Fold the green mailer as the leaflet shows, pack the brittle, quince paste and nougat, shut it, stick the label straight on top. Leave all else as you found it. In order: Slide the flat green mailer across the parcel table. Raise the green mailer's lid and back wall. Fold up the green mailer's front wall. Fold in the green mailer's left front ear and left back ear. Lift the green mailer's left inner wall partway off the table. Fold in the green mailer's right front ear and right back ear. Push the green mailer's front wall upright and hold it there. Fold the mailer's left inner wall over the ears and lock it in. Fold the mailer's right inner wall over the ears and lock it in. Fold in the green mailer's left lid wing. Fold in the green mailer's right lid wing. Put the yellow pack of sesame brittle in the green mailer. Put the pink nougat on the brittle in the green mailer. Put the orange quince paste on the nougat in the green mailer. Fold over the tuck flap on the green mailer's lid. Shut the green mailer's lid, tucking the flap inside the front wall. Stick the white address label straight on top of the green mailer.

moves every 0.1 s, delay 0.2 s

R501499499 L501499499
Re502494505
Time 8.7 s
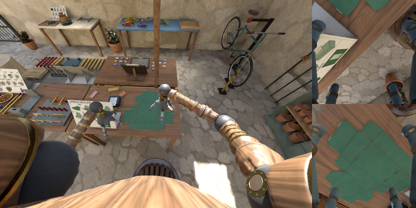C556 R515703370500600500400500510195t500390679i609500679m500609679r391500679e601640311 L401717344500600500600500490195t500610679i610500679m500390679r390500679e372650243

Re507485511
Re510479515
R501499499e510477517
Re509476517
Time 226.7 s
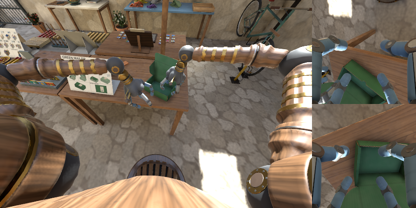C556 R530645387479597507468487594086t500447678i552500678m500553677r448500678e627553329 L482641355542590496430530436099t500559679i559500679m500441679r440500679e356562321

R549495472504489512500t500502500i496500500m500496500r504500500e552527440
R549495472504488513500t500507499i489500498m500489498r512500498e544529438
R548498471504488512500t500503501i499500501m500498501r502500501e537532437
R547495473504489512500t500504499i496500499m500496499r504500499e530532437
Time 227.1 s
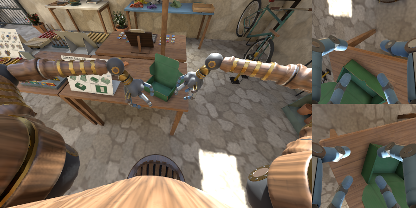C556 R550643375460591508457473586084t500448678i550500678m500551678r449500678e653561304 L482641355542590496430530436099t500559679i559500679m500441679r440500679e356562321

R543496473503490511500t500498501i506500502m500505502r495500502e522532442
R527498483502493507500e510522467
Ri504500501
hold
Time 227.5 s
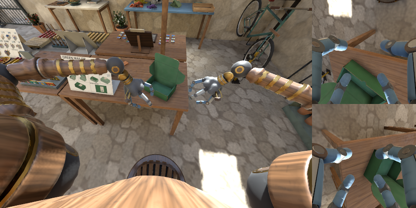C556 R569641364444583507450460576076t500451678i547500678m500547678r453500678e667575276 L482640355542591496429530436099t500559679i559500679m500441679r440500679e355562321

Rr499500500
hold
hold
L500499497
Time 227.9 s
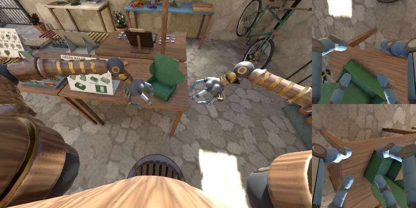C556 R570641364443582506449459576080t500450679i550500679m500550679r451500679e668577273 L482641355542591496429530436099t500559679i559500679m500441679r440500679e356562321

L499499497
R500500499
hold
hold
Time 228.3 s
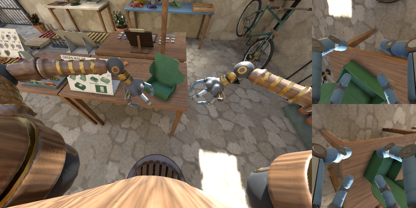C556 R570641364443582506449460576080t500450679i550500679m500550679r450500679e668577273 L482640355542591496430530436099t500559679i559500679m500441679r440500679e355562321

hold
B500502499
B502508495
B504517489
B507526483
B509534478
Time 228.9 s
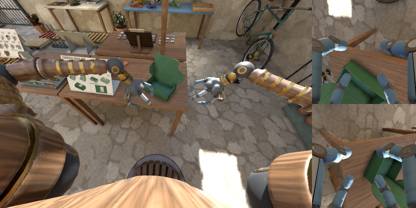C556 R569641364443582506449459576080t500450679i550500679m500550679r450500679e667577274 L481640355542591496429530436099t500559679i559500679m500441679r440500679e355562321

B511541473
B513548468
B515553464
B516558461
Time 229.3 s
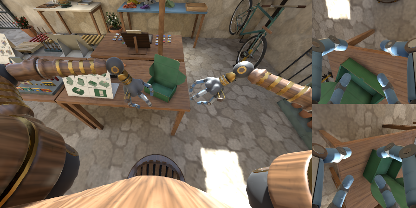C556 R569641364443582506449460576080t500450679i550500679m500550679r450500679e667577274 L481641355542591496429530436099t500559679i559500679m500441679r440500679e355562321

B517562459
B519565457
B519566456
B519566456
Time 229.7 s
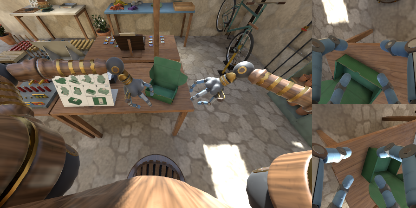C556 R570641364443582506449460576080t500450679i550500679m500550679r450500679e668577274 L482640355542591496429530436099t500559679i559500679m500441679r440500679e355562321

B519564457
B518562458
B517559460
B515555463
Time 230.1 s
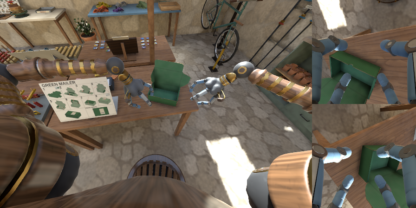C556 R570641364444582506449460576080t500450679i550500679m500550679r450500679e668577273 L482641355542591496429530436099t500559679i559500679m500441679r440500679e356562321

B513550467
B512543471
B510536476
B507528482
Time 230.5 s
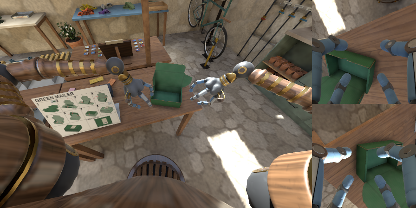C556 R570641363444582506449460576080t500450679i550500679m500550679r450500679e669577273 L482641355542590496429530436099t500559679i559500679m500441679r440500679e356562321

B505519487
B503510492
hold
hold
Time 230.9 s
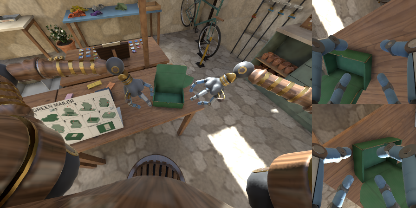C556 R570641363444582506449460576080t500450679i550500679m500550679r450500679e669577273 L482641355543590496430530436099t500559679i559500679m500441679r440500679e356562321

hold
hold
hold
R502500506500500503500i499500500m500499500r501500500e499501503 L519500506501500506500e526511528
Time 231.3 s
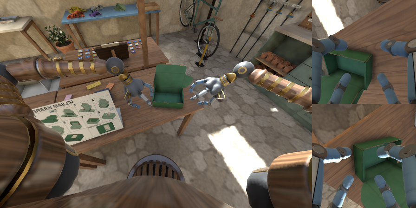C556 R570641363443582506449460576080t500450679i550500679m500550679r450500679e668577273 L482640355542591496429530436099t500559679i559500679m500441679r440500679e355562321

R507501511501500507500t500502500i498500500m500498500r502500500e497519499 L540501512501500512500e552522554
R510502515501500509500i496500499m500496499r504500499 L550502515501499515500e567524559
R509502514501500509500t500501500i499500500m500499500r501500500 L549502515502499516500e573512554
R508501513501500508500t500502499i497500499m500497499r503500499 L547502514502499515500e576506547
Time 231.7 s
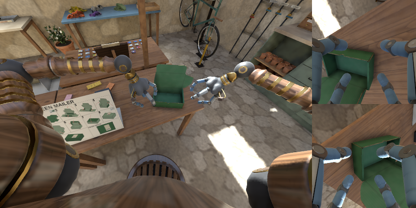C556 R572641366440580506451457575079t500450679i549500679m500549679r451500679e669580273 L490641358535594496427524436099t500559679i559500679m500441679r440500679e367567332

R507500513501500509500t500505498i493500498m500493498r507500498 L546503514502499515500e579507540
R507501514501500509500t500501500i499500500m500499500r501500500 L542507517503500513500e573501531
R507501515501500509500t500503500i495500499m500495499r505500499 L536513520502500510500e563496522
R507501515502500509500t500497501i502500501m500502501r498500501 L526519523502499507500
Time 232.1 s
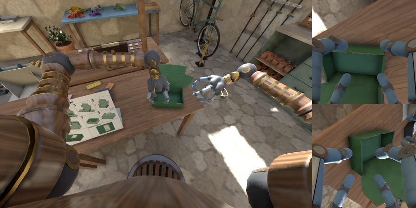C556 R574642373429570506457450575072t500454678i546500678m500545678r455500678e665590272 L509643365512599498424508435099t500559679i559500679m500441679r440500679e397571352

R507501515501500509500t500502499i496500499m500496499r504500499 L517524526502500504500
R507501515501500509500t500500501i501500501m500502501r498500501e489517509 L510527526501500501500
R506502515501500509500t500503500i497500500m500497500r503500500e488516510 L505529524
R507501515501500509500t500499501i501500501m500501501r499500501e488517511 L503530519
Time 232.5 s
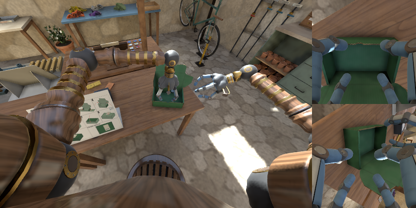C556 R577641380420560507464443574070t500454678i543500678m500543678r457500678e662598274 L521650375500600499424499435099t500559679i560500679m500441679r440500679e418571359

R507501515501500510500t500501500i498500500m500498500r502500500e488517513 L502529514
R507502515501500509500t500505498i493500498m500493498r507500498 L500527510
R507502515501500509500t500501500i500500501m499500500r501500500 L500524506
R507501515501500509500t500503499i496500499m500495499r505500499 L499522504
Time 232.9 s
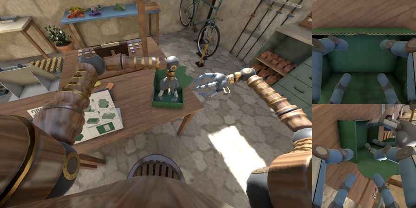C556 R581643387412547507472438573067t500455679i542500678m500542678r458500678e657606278 L524664384500600499424499435099t500559679i560500679m500441679r440500679e423578359

R507501515501501509500t500499502i504500502m500503502r496500502 L499520502
R506501515501501509500t500500501i499500500m500500501r500500501 L499518501
R507501515501500509500t500503499i494500498m500495498r505500498 L499515501e504507499
R507502515501500509500t500501500i499500500m500500501r501500500 L499514500
